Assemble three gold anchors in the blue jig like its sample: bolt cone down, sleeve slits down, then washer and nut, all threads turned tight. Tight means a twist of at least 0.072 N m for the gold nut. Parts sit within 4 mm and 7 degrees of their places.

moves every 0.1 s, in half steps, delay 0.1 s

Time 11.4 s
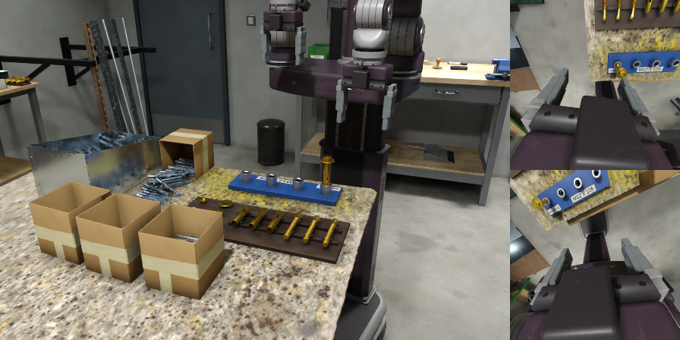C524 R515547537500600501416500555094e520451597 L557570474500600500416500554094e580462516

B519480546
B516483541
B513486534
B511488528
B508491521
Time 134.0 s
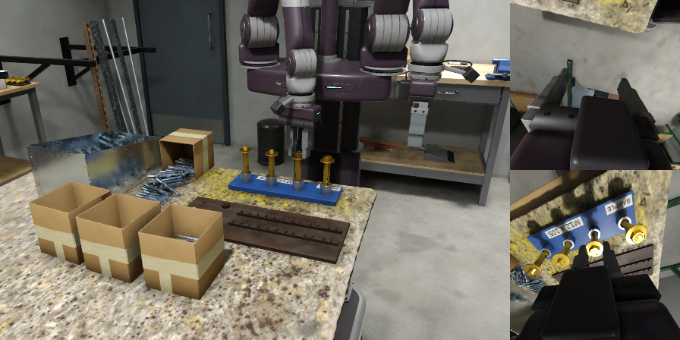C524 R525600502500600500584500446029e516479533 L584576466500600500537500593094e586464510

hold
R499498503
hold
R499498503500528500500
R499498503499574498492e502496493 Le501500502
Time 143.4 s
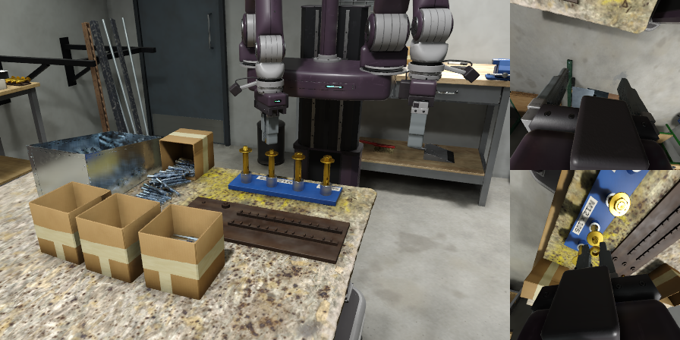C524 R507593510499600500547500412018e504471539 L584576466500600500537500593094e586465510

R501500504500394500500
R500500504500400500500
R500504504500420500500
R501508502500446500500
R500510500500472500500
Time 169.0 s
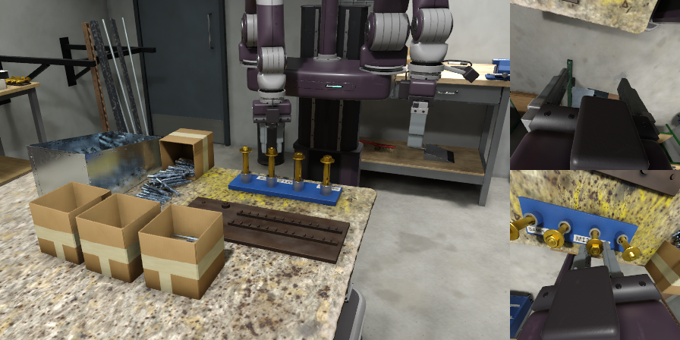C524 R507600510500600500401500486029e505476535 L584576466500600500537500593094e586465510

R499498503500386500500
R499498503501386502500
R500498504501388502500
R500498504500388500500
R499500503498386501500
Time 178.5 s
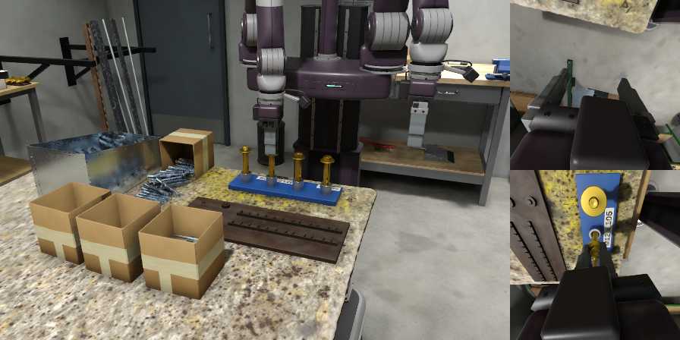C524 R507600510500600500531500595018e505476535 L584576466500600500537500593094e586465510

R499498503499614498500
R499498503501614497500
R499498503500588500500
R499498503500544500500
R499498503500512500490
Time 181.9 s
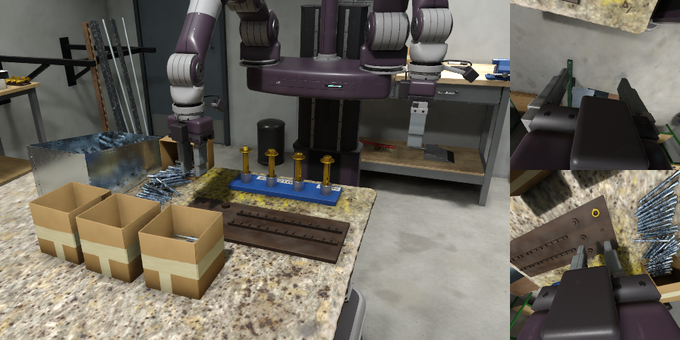C524 R460600469501600501412500548034e477497520 L583576466500600500537501593094e586465511

R478552483497468503500
R491528495496486501500
R498510501
hold
hold
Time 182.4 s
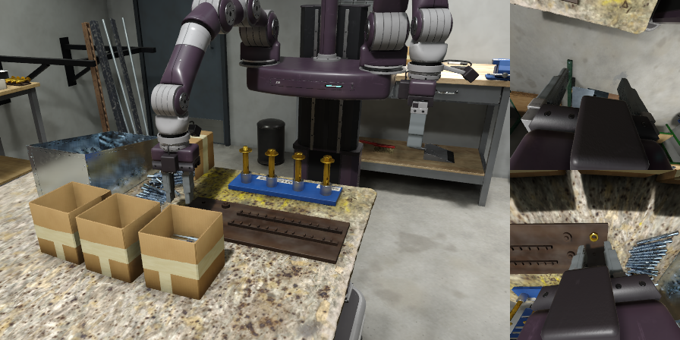C524 R454613464501600500402501520034e473512516 L583576466500600500537500593094e586465511

hold
hold
hold
hold
hold
R501498502
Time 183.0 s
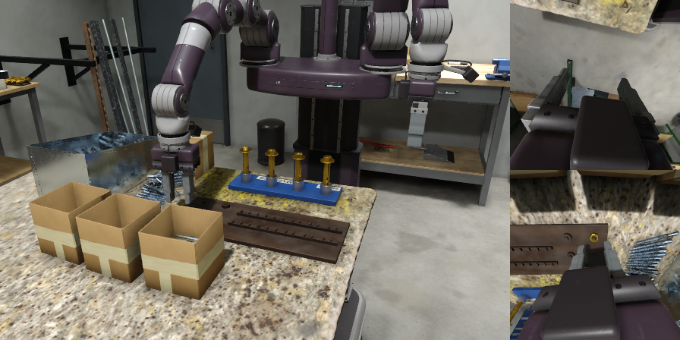C524 R454613464500600500402500520034e473512516 L583576466500600500537500593094e586465511

R503498501
hold
hold
hold
R502506499
R501514497
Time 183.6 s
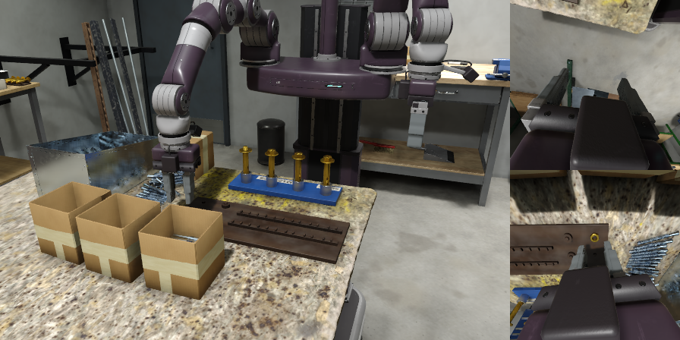C524 R454613464500600500402500520034e473512516 L583576466500600500537500593094e586465511

R502528499
R500540500
R501546502
R499542503
R501530502
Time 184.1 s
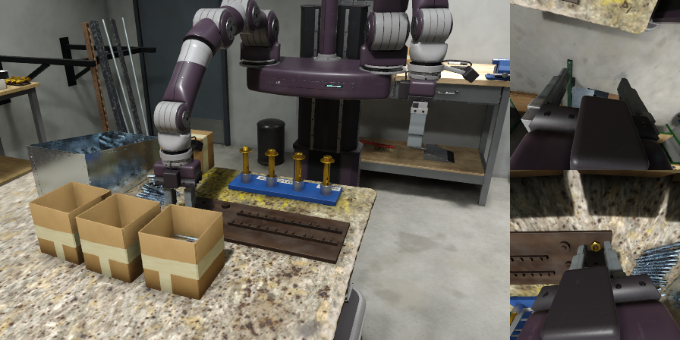C524 R454623464501600500402500520034e473520515 L583576466500600500537500593094e586465511

R501518502498500501479
hold
hold
hold
R499498503500500500492
R499486503
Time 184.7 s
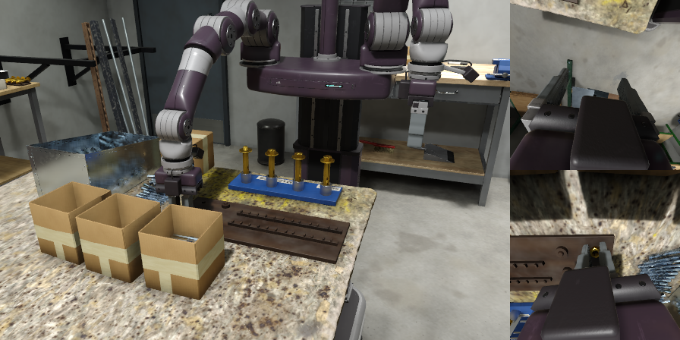C524 R454626463500600500402500520018e473524515 L583576466500600500537500593094e586465511

R501466504500498500500
R501432504500488500500
R503404507500474500500
R511386522503450501500
R523386536503426501500
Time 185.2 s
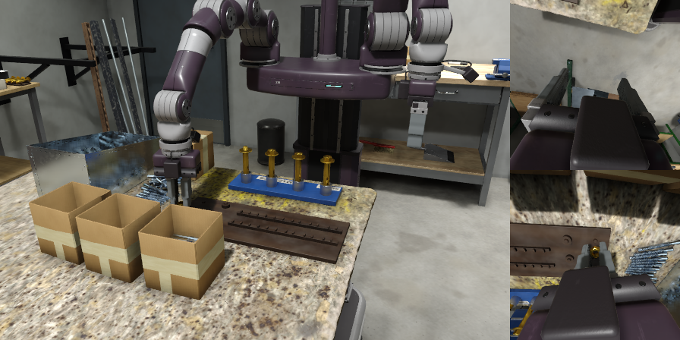C524 R454613464500600499401500510018e474512516 L583576466500600500537500593094e586465511

R537408556503408501500
R549436575504396500500
R555468586504394500500
R560488592502392499500
R562498596502392499500
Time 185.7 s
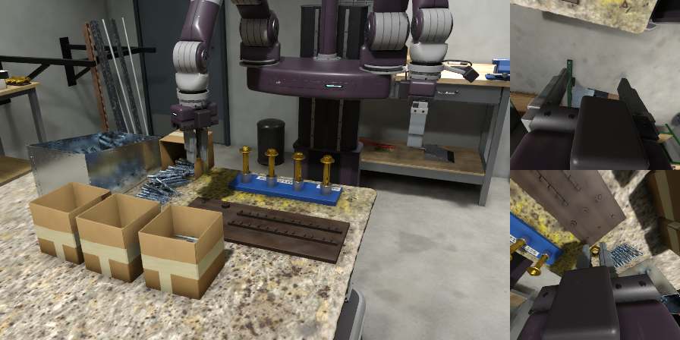C524 R465593479499600499427499431018e481485527 L584576466500600500537500593094e586465510

R562500596503392501500
R561500594503392501500
R560500592503392501500
R556500587502392499500
R550500577502394499500
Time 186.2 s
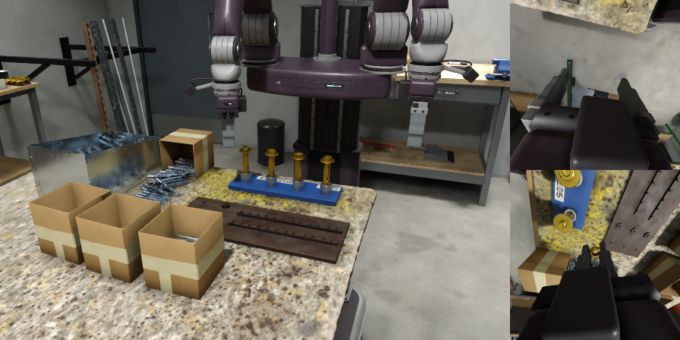C524 R481592504499600499521499402018e489473539 L583576466500600500537500593094e586465510

R536500559502396499500
R521500537502406499500
R509506518502426499500
R502512506500450500500
R501512502500474500500
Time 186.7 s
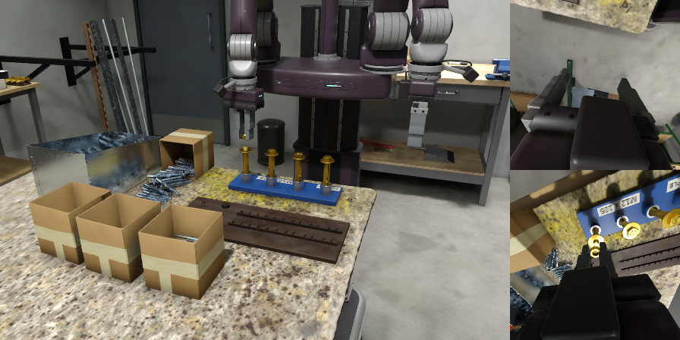C524 R490593517500600500589500455018e494470543 L583576466500600500537500593094e586465510

R501510502500492500500
hold
R500500504498500501500
hold
hold
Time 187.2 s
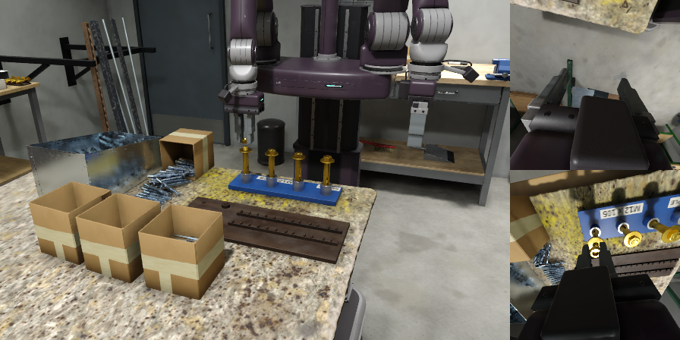C524 R490595517500600500594500466018e494471542 L583576466500600500537500593094e586465510

hold
hold
hold
R498500501
hold
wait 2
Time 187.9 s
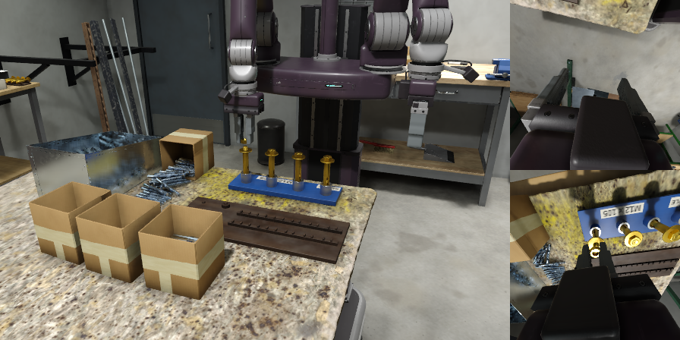C524 R490596517500600500594500466018e493472542 L583576466500600500537500593094e586465510

R500502500
R499506498
R499508498
R500508500500502500500
R501506502
R501504504
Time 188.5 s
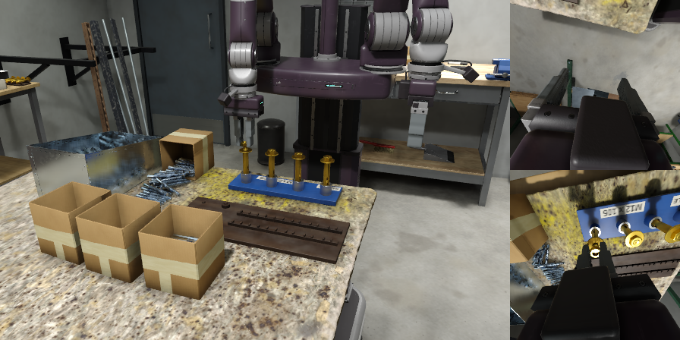C524 R490597516500600500594500465018e493473540 L583576466500600500537500593094e586465510

R501504504
R499506503500508500500
R499506503500546500500
R501506502499588498500e499504487 Le501500502
R501506504499608498500
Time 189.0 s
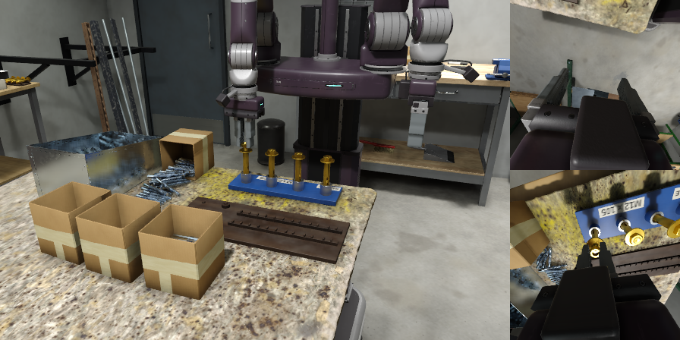C524 R490598516500600500588500452018e493474540 L584576466500600500537500593094e586465510

R501506502500610500500
R501506502502610499500
R501506502499612498500
R499506503499610498500
R499506503499610498500
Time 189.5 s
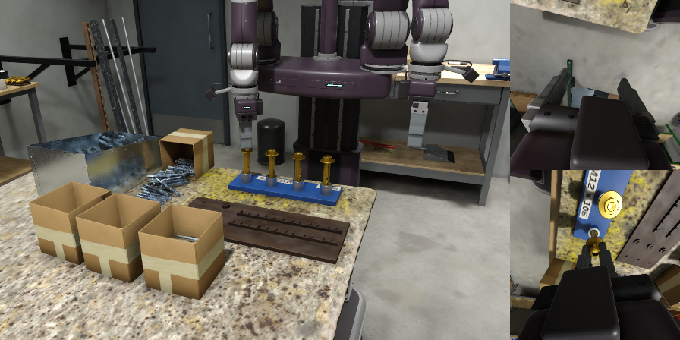C524 R490598516500600500503500400018e493473539 L584576466500600500537500593094e586465510

R500506500499610498500
R500506500502610499500
R498506501502612499500
R498506501499612498500
R499506503499610498500
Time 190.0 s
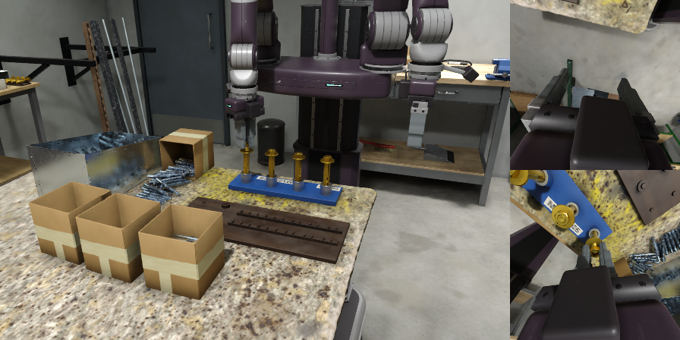C524 R490598516500600500415500448018e493474538 L584576466500600500537500593094e586465510

R499506503499610498500
R499506503500610500500
R497506503500612500500
R497506503499610498500
R497506503499610498500
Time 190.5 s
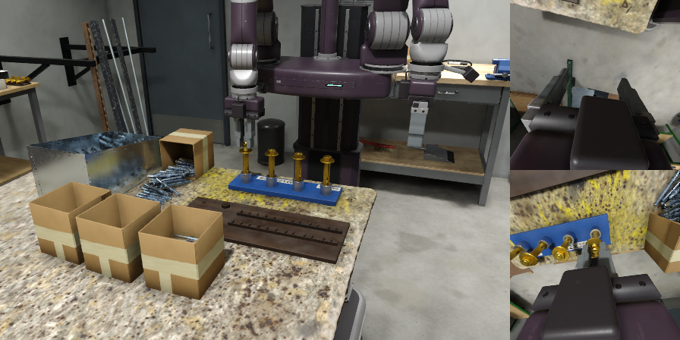C524 R490598515499600500412500548018e493473538 L584576466500600500537500593094e586465510

R498506505499612498500
R498506505499612498500
R500506504501610497500
R500506506501610497500
R500506506499610498500
